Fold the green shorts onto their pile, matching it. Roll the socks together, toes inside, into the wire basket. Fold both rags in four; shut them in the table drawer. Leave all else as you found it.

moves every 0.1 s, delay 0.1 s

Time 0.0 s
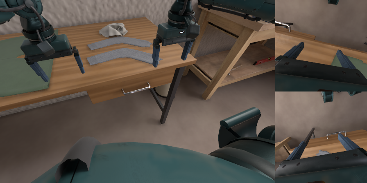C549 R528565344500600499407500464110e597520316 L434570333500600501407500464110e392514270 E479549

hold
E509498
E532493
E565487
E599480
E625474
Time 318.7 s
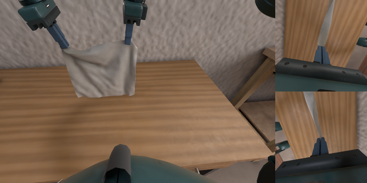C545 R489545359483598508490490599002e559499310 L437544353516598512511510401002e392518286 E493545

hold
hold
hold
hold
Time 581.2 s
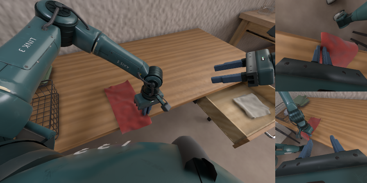C548 R563566329429558541550500587059e629539237 L509621325493600498410493458009e448527333 E520549

hold
L496503498
L497503499
hold
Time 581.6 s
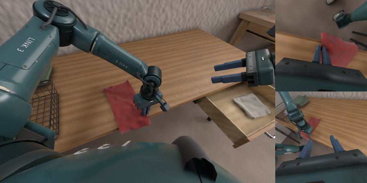C548 R563566329429558541550500587059e629539237 L508621325493600497410493458006e447527333 E520549

hold
hold
hold
L499502500
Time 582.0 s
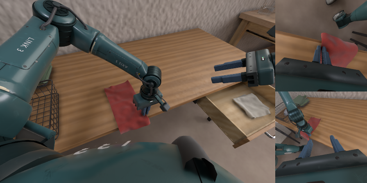C548 R563566329429558541550500587059e629539237 L508621325493600497410493458006e447527333 E520549

hold
L499503500500500500490
hold
hold
hold
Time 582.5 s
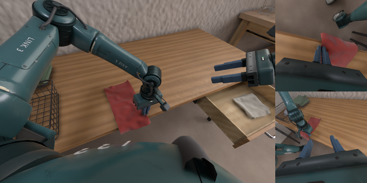C548 R563566329429558541550500587059e629539237 L508620325493600497410493458003e447527333 E520549

L499504499
L499503499
hold
L499503499
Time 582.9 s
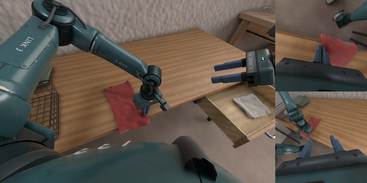C548 R563566329429558541550500587059e629539237 L508620325493600497410493458003e447527333 E520549

hold
hold
hold
hold
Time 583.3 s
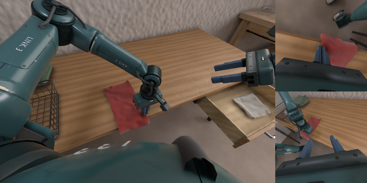C548 R563566329429558541550500587059e629539237 L508620325493600497410493458003e447526333 E520549

hold
hold
hold
hold
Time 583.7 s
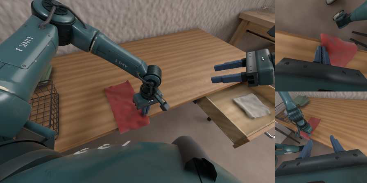C548 R563566329429558541550500587059e629539237 L508620325493600497410493458003e447526333 E520549

hold
L499496500
L499488500500500499500
L499479501501500498500
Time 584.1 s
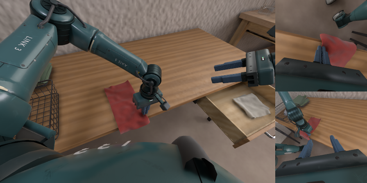C548 R563566329429558541550500587059e629539237 L507618325493600497410493458002e446526333 E520549

L499471502501500497500
L500467504499498496500
L500467505497496495500
L499469508495495495500
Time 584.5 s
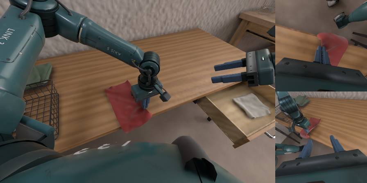C548 R563566329429558541550500587059e629539237 L507607326499600497410497456002e440520332 E520549

L499470510495495495500
L499470513495495495500
L500471515494495495500e484493495
L500471516494495495500e486493495
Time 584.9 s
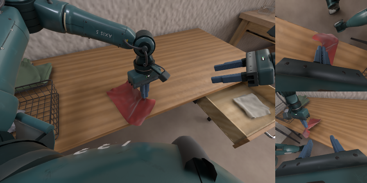C548 R563566329429558541550500587059e629539237 L507594331507599490414500450002e432517330 E520549

L501471516495494494500
L502471515495494494500
L503471515494494494500
L504470512494494495500
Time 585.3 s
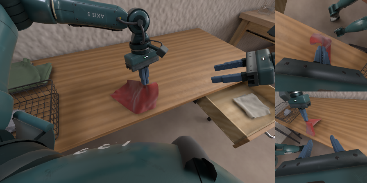C548 R563566329429558541550500587059e629539237 L507581337516597483418503443001e426515328 E520549

L506470510494493494500
L508469509494492494500
L509470508493492494500
L511470508493491494500e502494499
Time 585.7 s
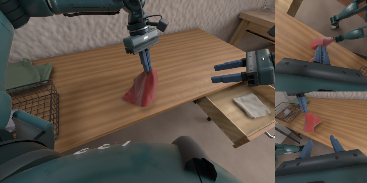C548 R563566329429558541550500587059e629539237 L510568341526593476425504434001e425514327 E520549

L511471509493491493500e503493499
L512470509493491493500
L514471509493491493500
L516470509494491494500
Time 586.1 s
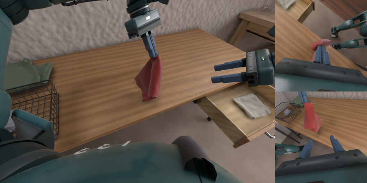C548 R563566329429558541550500587059e629539237 L515555345539587471434504425001e426512327 E520549

L516471509494491494500
L517470509493491494500
L517472509493492494500
L514477507495493494500
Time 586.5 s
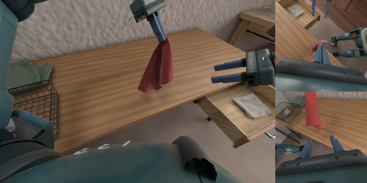C548 R563566329429558541550500587059e629539237 L522543349550581468445501417001e430511327 E520549

L510484504496495496500
L506491502498497498500
L503497501
hold
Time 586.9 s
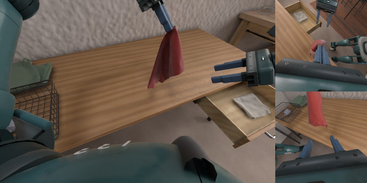C548 R563566329429558541550500587059e629539237 L525537350555577467450499413001e433510328 E520549

hold
hold
hold
hold
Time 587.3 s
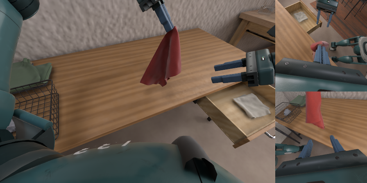C548 R563566329429558541550500587059e629539237 L525537351555577468450500413001e433510328 E520549

hold
hold
hold
hold
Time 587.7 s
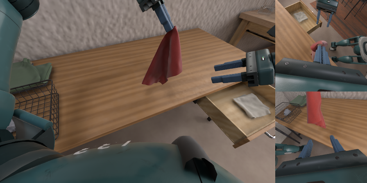C548 R563566329429558541550500587059e629539237 L525537351555577468450500413001e433510328 E520549

hold
hold
hold
hold
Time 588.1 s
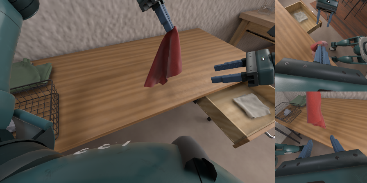C548 R563566329429558541550500587059e629539237 L525537351555577468450500413001e433510328 E520549

hold
hold
hold
hold
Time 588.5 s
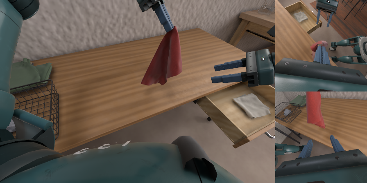C548 R563566329429558541550500587059e629539237 L525537351555577468450500413001e433510328 E520549

hold
hold
hold
hold
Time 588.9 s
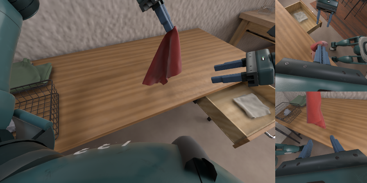C548 R563566329429558541550500587059e629539237 L525537351555577468450500413001e433510328 E520549

hold
hold
hold
hold
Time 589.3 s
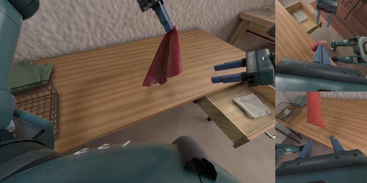C548 R563566329429558541550500587059e629539237 L525537351555577468450500413001e433510328 E520549

hold
hold
hold
hold
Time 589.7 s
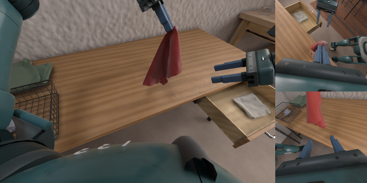C548 R563566329429558541550500587059e629539237 L525537351555577468450500413001e433510328 E520549

hold
hold
hold
hold
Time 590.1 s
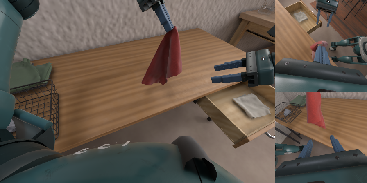C548 R563566329429558541550500587059e629539237 L525537351555577468450500413001e433510328 E520549

hold
hold
hold
hold
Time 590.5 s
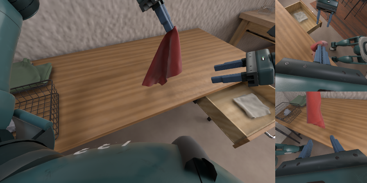C548 R563566329429558541550500587059e629539237 L525537351555577468450500413001e433510328 E520549

hold
hold
hold
hold
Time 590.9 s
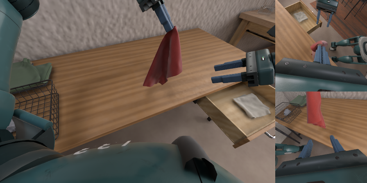C548 R563566329429558541550500587059e629539237 L525537351555577468450500413001e433510328 E520549

hold
hold
hold
hold
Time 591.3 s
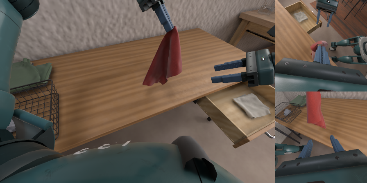C548 R563566329429558541550500587059e629539237 L525537351555577468450500413001e433510328 E520549

hold
hold
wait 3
R500501499501501501500 L499496500500497500500
R500503498502501503503 L499492500500494500500
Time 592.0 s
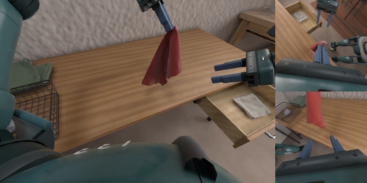C548 R563566329429558541550500587059e629539237 L525537351555577468450500413001e433510328 E520549

R499504497504502506500 L499486500500491500500
R499505496506503508500 L499483500500489500500
R498505496506503508500 L499482500500488499500e490486492
R498504496506503508500 L499482499500488500500
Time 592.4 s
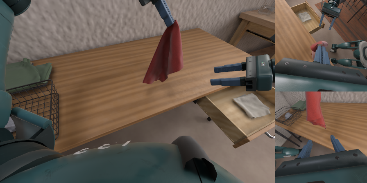C549 R562568328427550546553499585062e630542232 L525532351559577474460500408001e430507326 E520549

R498504497506503508500 L499482500500488500500
R498505497506503508500 L499483500500488500500
R498505497506502509500 L499483500500488500500
R498504497507502509500 L499483500500488500500
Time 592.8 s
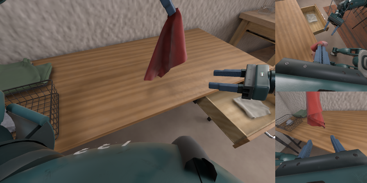C548 R561570327424538553557498582062e630546227 L525525351563576485477500403001e426501323 E520549

R497503497507503508500 L499484500500488500500
R496503498506503508500 L499484500500488500500
R496502498506503508500 L499484501500488500500
R496502498506502509503 L499485501500488500500
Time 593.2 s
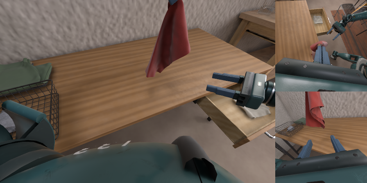C548 R560571326423523559560498580062e629552223 L524518351564577496494500400001e424497319 E520549

R497502498506502509500 L499486500500488500500
R497501498506503508500 L499486500500488500500
R496500498506503508500 L500485500500488500500
R496500499506503508500 L500486501501488500500
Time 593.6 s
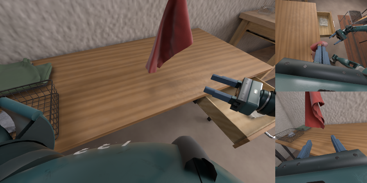C548 R559572325423508564564498577065e627560219 L524511351564576507512499401001e423492316 E520549

R497500499507503509500 L500487501501488500500
R496499498507503509500 L499488501500488500500e501486489
R496498498506503508500 L499488501500488500500e502485488
R496498499506502507500 L500488501500488500500
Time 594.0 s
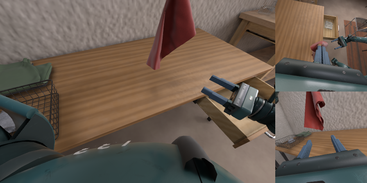C549 R557572324426493567567499574065e623570216 L523506351562576518529500404001e423487312 E520549

R496498499506502506500 L500489501500488500500
R495498499507502506500 L500489501500488500500
R495497499507502506500 L499489500500488500500
R495498500506502506500 L499489501500488500500
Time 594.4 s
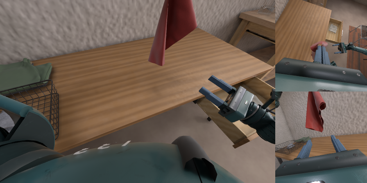C549 R556571323430480568570499572065e618579215 L523501351558576529545500411001e425482307 E520549

R494498501506502505500 L499489501500488501500
R494498501506502505500 L500490501500488501500
R494497501507502506500 L500489500500488500500
R494497501507503506503 L499490501500488500500
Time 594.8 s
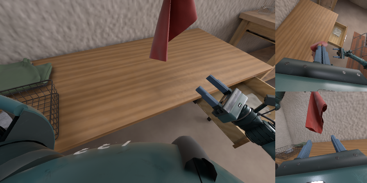C549 R553570324434468568572498569065e611588214 L523496352552577538559500420001e428477303 E520549

R492498501506503506500 L499490501500488500500
R492498502506502506500 L499491500500488500500
R493497502506502506500 L499490500501488500500
R493497503507502505500e481514505 L499490501501488500500e510495495
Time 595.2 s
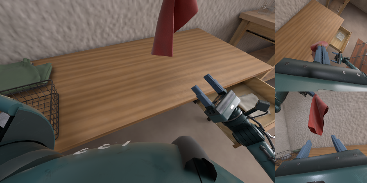C548 R550569324440457567575498566068e603596215 L523492352545577546572500431001e431473299 E520549

R492498503507503505500e481513506 L499491500500488500500
R491498503506502506500e479514506 L499492501500488500500
R491497503506502506500 L499492500500488500500
R491497503506502505500 L499492500500488500500e513495495
